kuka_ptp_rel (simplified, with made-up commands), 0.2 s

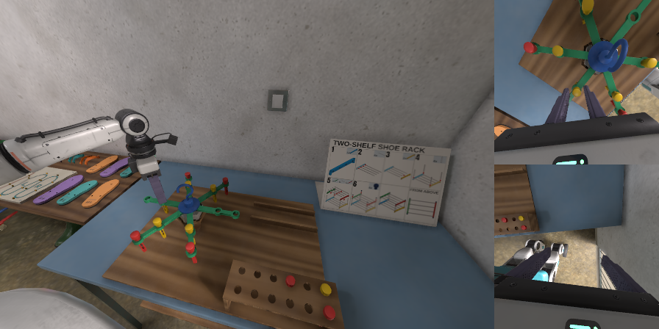R joints 125 73 -89 122 -61 113 -125, 310 -320 320, 0 0 -100, 0 -100 0, 128. L joints 82 85 -77 101 90 -95 -15, 389 490 151, 0 0 -100, -51 -86 0, 36. Torso joints 364. Base. Camera 150 40 552, 75 37 -55, 44 -90 0

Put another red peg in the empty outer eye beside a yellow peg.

L: PTP_REL {A1 1.12, A2 -0.12, A3 1.28, A4 0.08, A5 0.52, A6 -2.34, A7 0.22}
